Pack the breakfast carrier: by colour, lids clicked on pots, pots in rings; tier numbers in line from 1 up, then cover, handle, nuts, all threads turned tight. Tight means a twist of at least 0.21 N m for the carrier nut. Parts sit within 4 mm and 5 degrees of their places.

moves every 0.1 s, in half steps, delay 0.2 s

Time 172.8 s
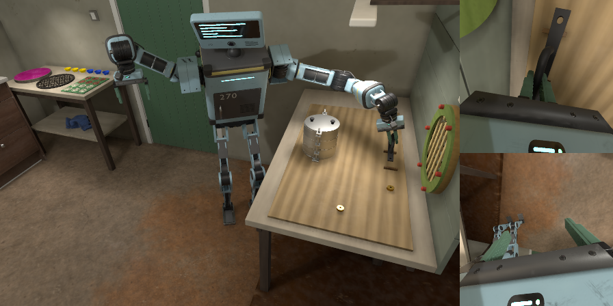C536 R388638552500600500401500487110e366604624 L681711555532594484416535541013e639662640

L480418575500518500500
L480418575501518502500
L481420577502518501500
L479424580502518501500
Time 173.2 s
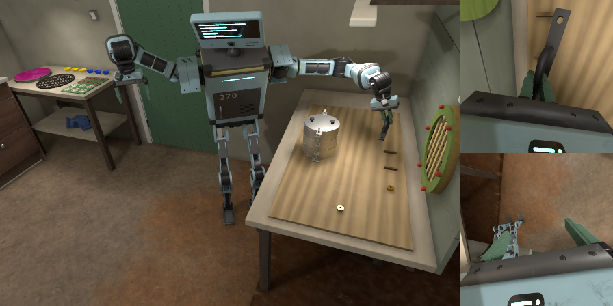C536 R388638552500600500401500487110e366604624 L676693571529593480422536552013e642651659

L476438589501518502500e482438596
L474454598500520500500e471442609
L473474604500520500500e459448612
L472490607501518502500e450458610
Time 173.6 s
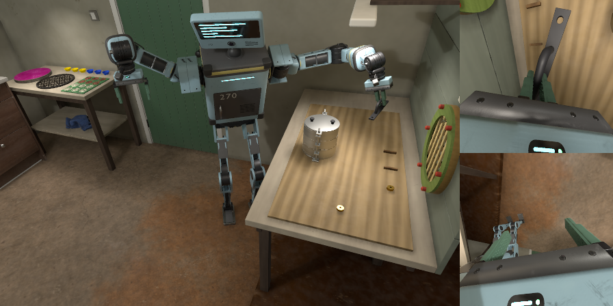C536 R388638552500600500401500487110e366603624 L672679590526594477430535562013e638638680

L472498600501516502500e447470599
L478500589501516502500e448482586
L484502564501512502500
L489500538500506500500
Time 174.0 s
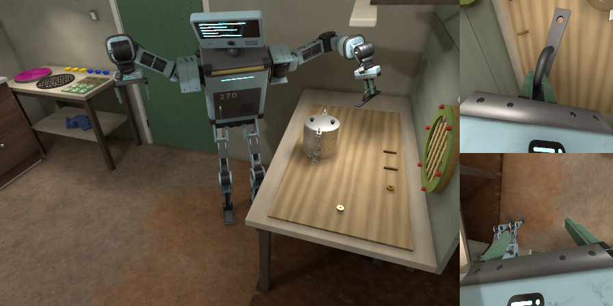C536 R387638552500600500401500487110e366603624 L666676612523594474439535571013e627631702

L496500518
L499500504
hold
hold
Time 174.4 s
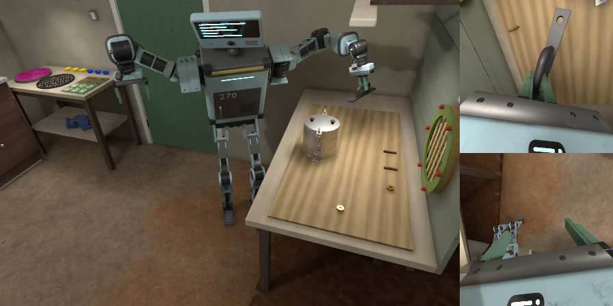C536 R388638552500600500401500487110e366603624 L664676619522594473442535574013e623630706

hold
B502498501
L500500500500502500500 B505495503
B508492506
B511489508
B514486510
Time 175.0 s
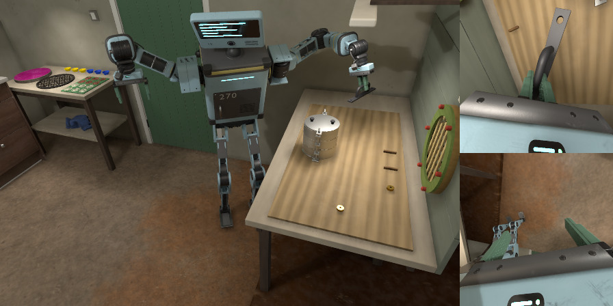C536 R387638550500600500401500486110e365603621 L663677619522594472442535574013e621630706

B517483513
B520480515
B523478517
B526475518
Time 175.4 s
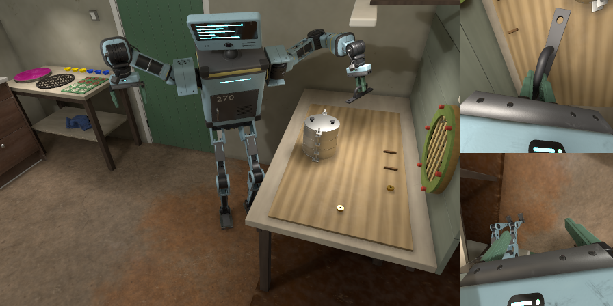C536 R386638539500600500402500483110e361603608 L659676618523594473440535572013e614630702

B528473520
B530470522
B532469524
B534467525
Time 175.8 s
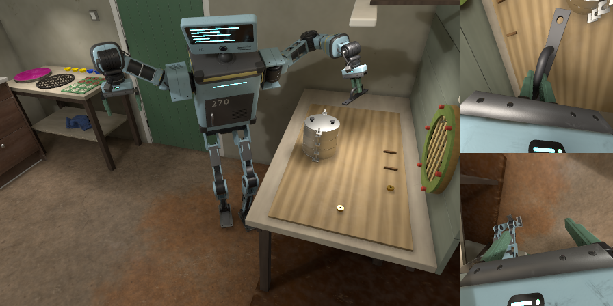C536 R384638520500600500403500477110e354603586 L652676614524594475436535568013e601630696

B536466526
B537464526
B537463527
B538463528
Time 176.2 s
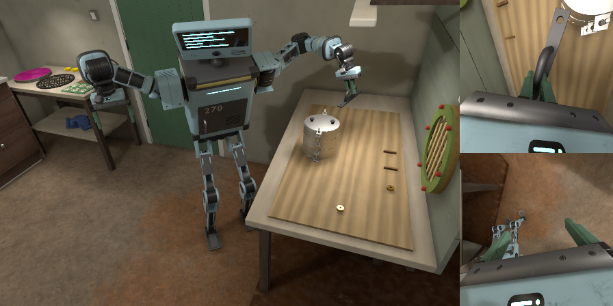C536 R383638494500600500405500470110e348603557 L643676609526594476431535563013e586630686

B539463528
L502500499 B540462528
B540462529
B539462529
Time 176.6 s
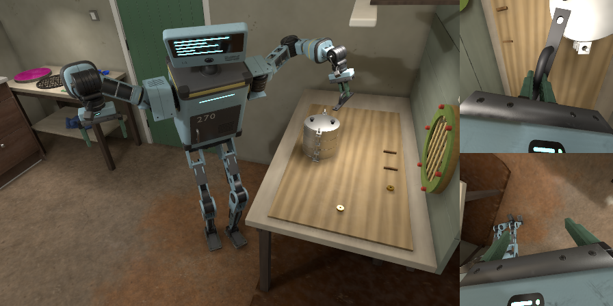C536 R384638466500600500408500462110e344603526 L633676603528594479425535557013e570630675

B538463528
B537464527
B536465526
B535467525
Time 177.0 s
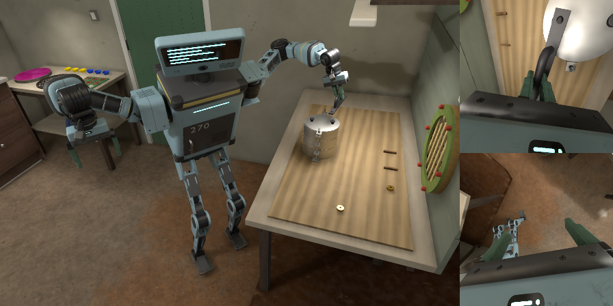C536 R387639438500600500411500454110e343603494 L624676595530594481421535550013e555630662

B533468524
B531470522
B529472521
B527474519
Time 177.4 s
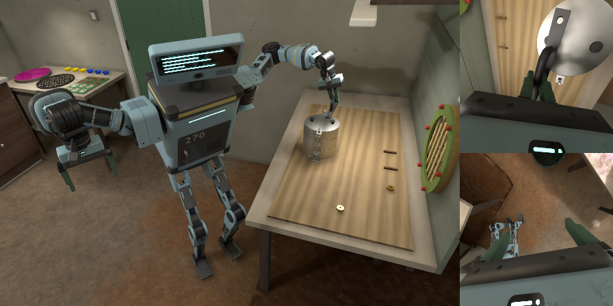C536 R393639413500600500415500447110e344603467 L617676588531594484417535544013e543630650

B524476518
B521479516
B518482514
B516484511
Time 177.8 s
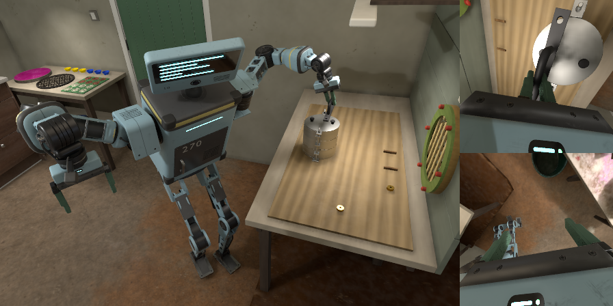C536 R398639395500600500418500442110e346603447 L612676582532594486415535539013e535630640

B513487509
B509491507
B506494504
B503497502
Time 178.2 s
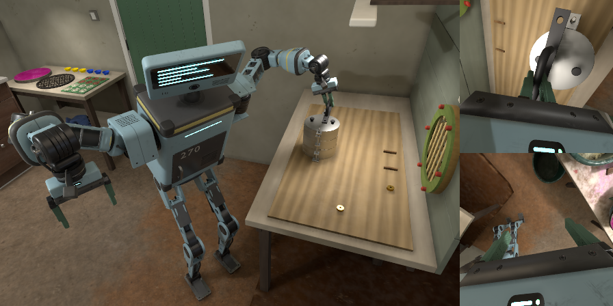C536 R401639384500600500420500440110e348603436 L609676579532594487414535536013e531630635

hold
hold
hold
hold
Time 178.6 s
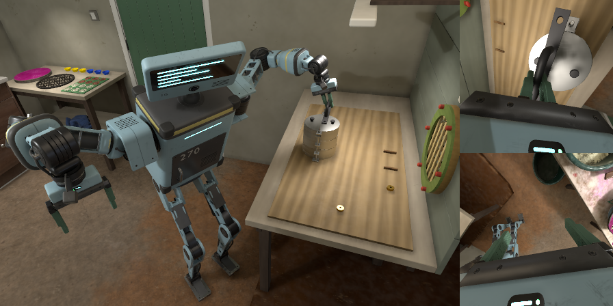C536 R402638383500600500421500439110e348603435 L608676579532594487413535536013e530630634

hold
hold
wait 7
L490506501
L480512503501498502500
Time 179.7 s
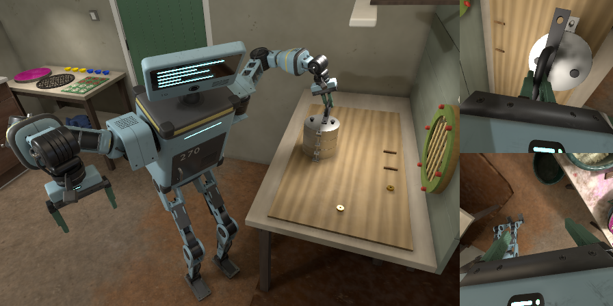C536 R402638383500600500421500439110e348603435 L608676579532594487413535536013e530630634

L478520504
L480526503501498502500
L488528501501500502500
L494526502
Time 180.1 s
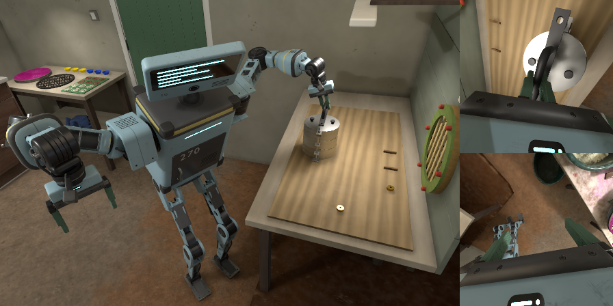C536 R402638383500600500421500439110e348603435 L604681579532594487413534535013e527630635

L500522500
L500516500
hold
L500502500
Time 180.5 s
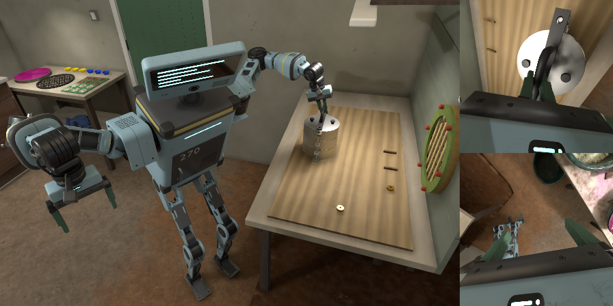C536 R402638383500600500421500439110e348603435 L604685579531594487412533535013e527630635

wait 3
L500502500
L500506500
L500510500
L500514500
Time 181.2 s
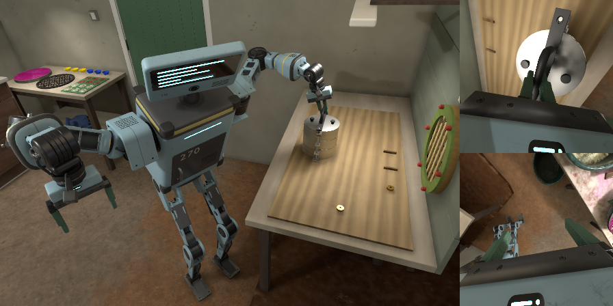C536 R402638383500600500421500439110e348603435 L604686579531594487412533535013e527630635

L500516500
L500514500
hold
hold
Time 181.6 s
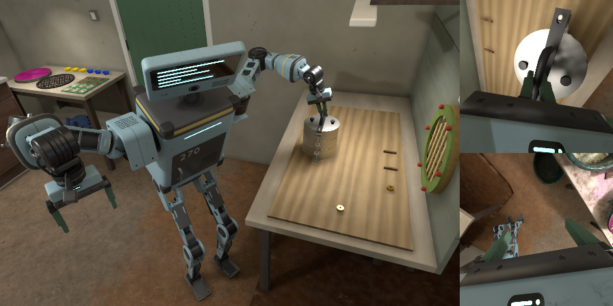C536 R402638383500600500421500439110e348603435 L604689579531594487412533535013e527630635

L500502500
hold
hold
L500502500500500500521
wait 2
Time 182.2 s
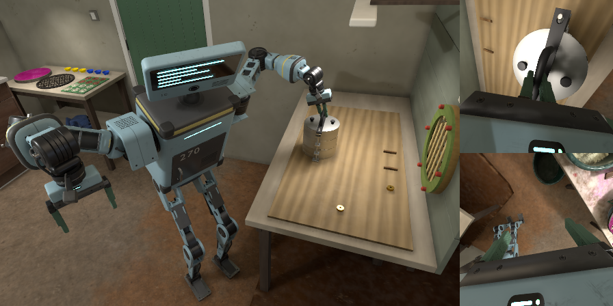C536 R402639383500600500421500439110e348603435 L603690579531594487413534535018e527630635

hold
L498494501
L494482502e495504503
L488460503e490500503
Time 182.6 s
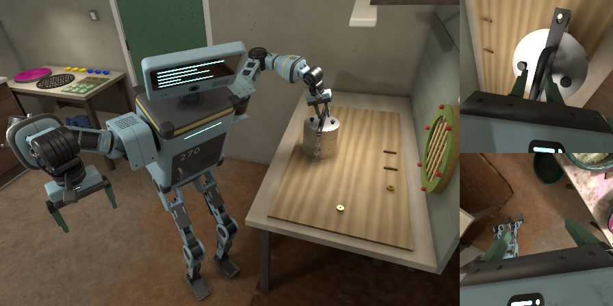C536 R402638383500600500421500439110e348603435 L603689579531594487413534535034e527630635

L485438506e484490502
L487434497501500502512e494490500
L494444477501502502500
L499460449501506504500
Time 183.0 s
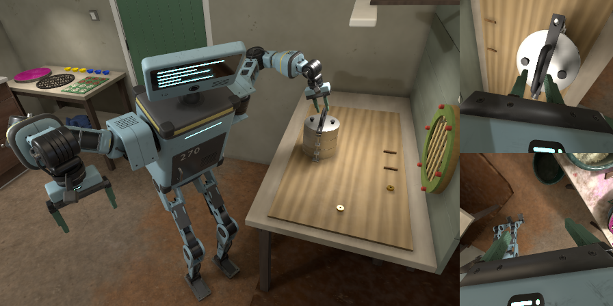C536 R402638383500600500421500439110e348603435 L601678580531594487412533535041e524629636

L500474419503508505500
L499480401503510505500
L498480391503512505500e593518453
L498482391504512507500e603536442
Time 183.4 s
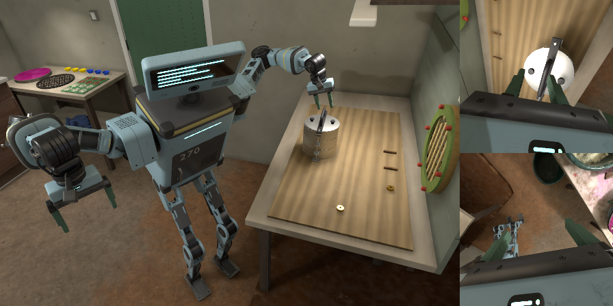C536 R402638383500600500421500439110e348603435 L600671564527596488414530541046e537628630

L498486391502512508500
L497490393502512508500
L497494402503510505500
L499498409503510505500
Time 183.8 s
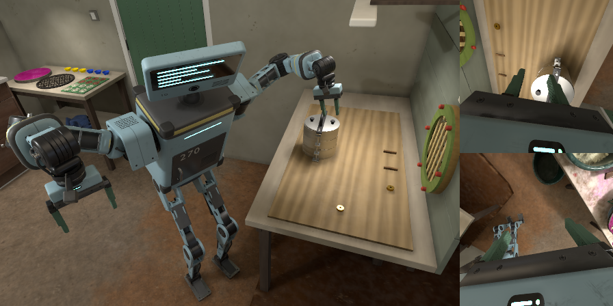C536 R402638383500600500421500439110e348603435 L600667540520597488416524549046e560638614

L500504403503510505500e575584375
L497512393503512505500e556548380
L496524391503514505500e537518397
L496542398506514507500e524504419
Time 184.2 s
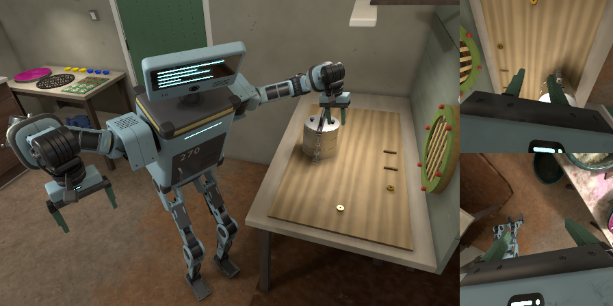C536 R402638383500600500421500439110e348604435 L599668519515598489420519556046e576654589

L498564412506512507500e515498440
L499580424505512505500
L499588434503512505500
L496594439503512505500
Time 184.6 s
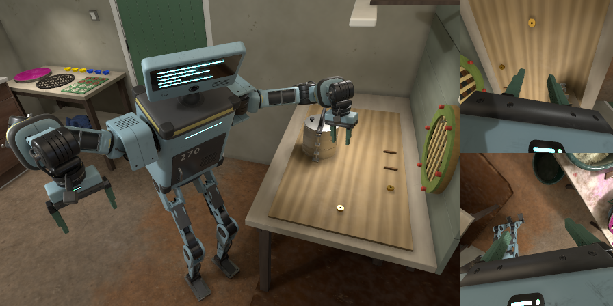C536 R402639383500600500421500439110e348604435 L598681499510599493425512565046e580656573

L497596443503512505500
L497596443505512505500
L499594442505512505500
L499592442503512505500
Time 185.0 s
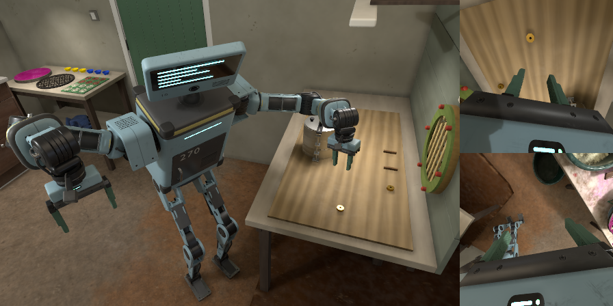C536 R402638383500600500421500439110e348603435 L598702486505600496431506572046e580664562

L498586447503510505500
L498576453503508503500
L500554467502506501500
L499534482502504501500
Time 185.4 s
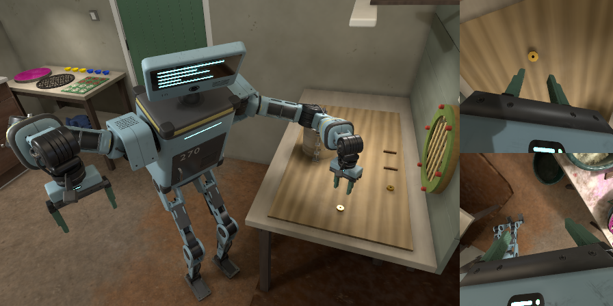C536 R402638383500600500421500439110e348603435 L597720474501600499436501577046e578672549

L500516492500502500500
L499504498
hold
hold
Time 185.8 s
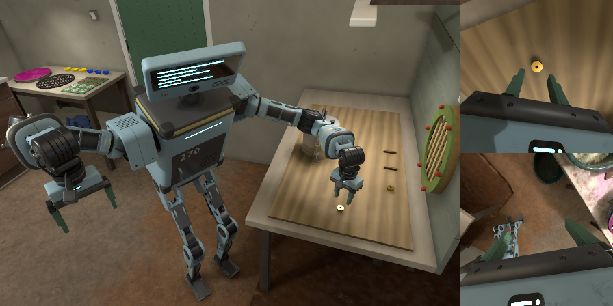C536 R402638383500600500421500439110e348603435 L597725471500600500438500578046e577673546

hold
L500502500500504500500
L500504500500508500500
L500508500500514500500
L500512500500522500500
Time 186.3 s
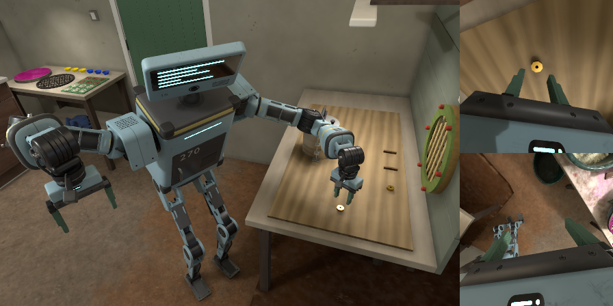C536 R402638383500600500421500439110e348604435 L597725471500600499440501580046e577674546

L498518501500528500500
L498518499500530500500
L500516500500530500500
L500514500500526500500
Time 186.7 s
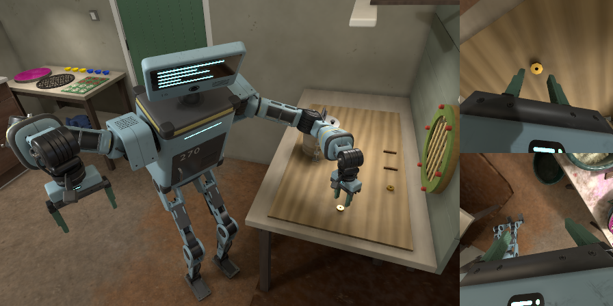C536 R402638383500600500421500439110e348604435 L597729471500600499457501590046e577674546

L500514500500518500500
L500516500500510500500
L500526500502506499500
L500536500
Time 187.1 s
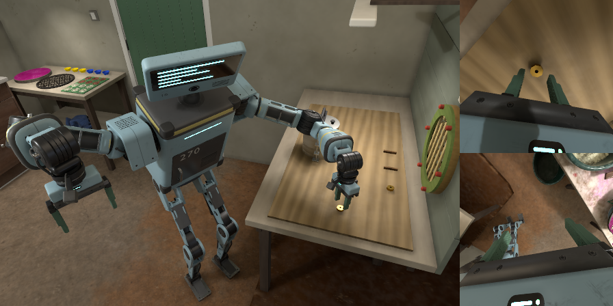C536 R402638383500600500421500439110e348604435 L597732471500600499470501595046e577675546

L500532500500500500500
L500522500
L500510500
hold
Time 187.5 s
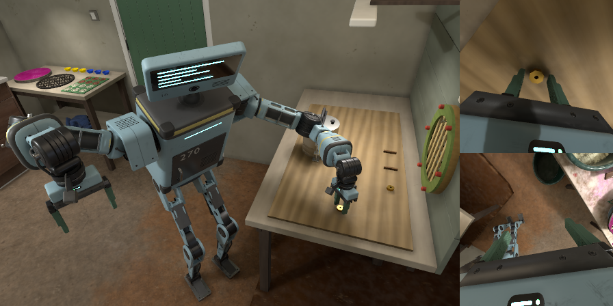C536 R402638383500600500421500439110e348604435 L597738471500600500471500596046e576678545

hold
L500500500500500500460
L500500500500500500460
L500500500500500500464
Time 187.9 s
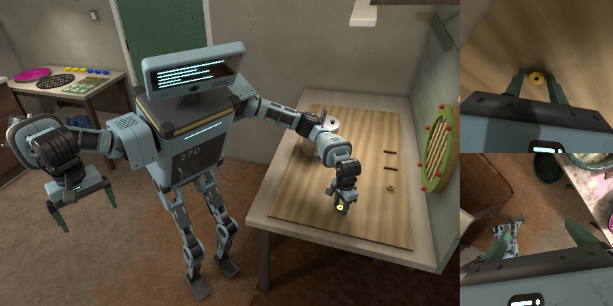C536 R402638383500600500421500439110e348603435 L597739471500600500471500596036e575678546

hold
L500498500
L500488500
L501474502
L501460510500496500500
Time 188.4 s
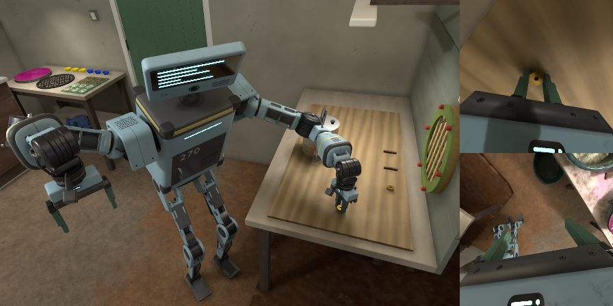C536 R402638383500600500421500439110e348604435 L597739471500600500471500596027e576678546

L500450523500492500500
L498446546500482500500
L496448571500472500500e513470575
L494450586500466500500
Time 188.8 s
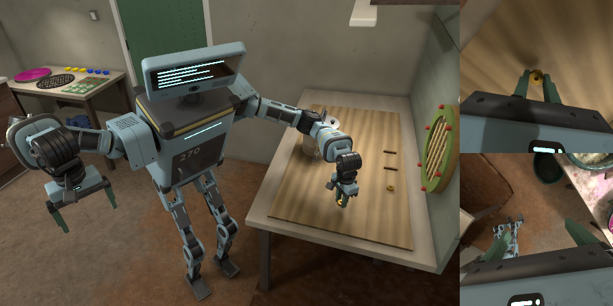C536 R402639383500600500421500439110e348604435 L597729475501600500467500594027e578674552

L493448593500464500500
L494450595501464502500
L495448592501464502500
L493448593500464500500
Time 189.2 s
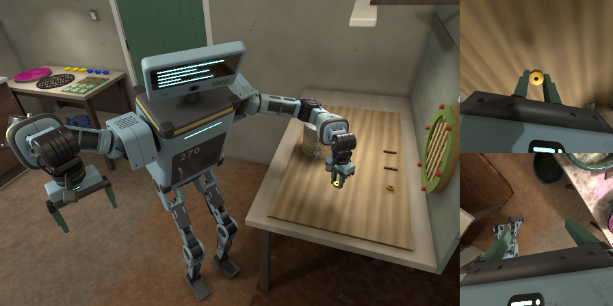C536 R402639383500600500421500439110e348603435 L596718494501600499444501583027e579667572

L494448595500464500500
L494446595501464502500
L493446593501464502500
L493448593500464500500
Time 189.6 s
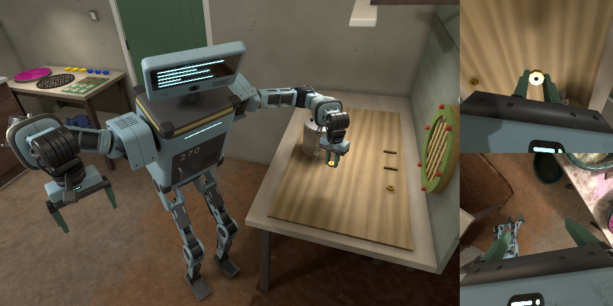C536 R402638383500600500421500439110e348603435 L594707514501600500424501565027e575657592

L495448592500464500500
L496448594500466500500
L495448592500466500500
L493452584499468502500e443458560
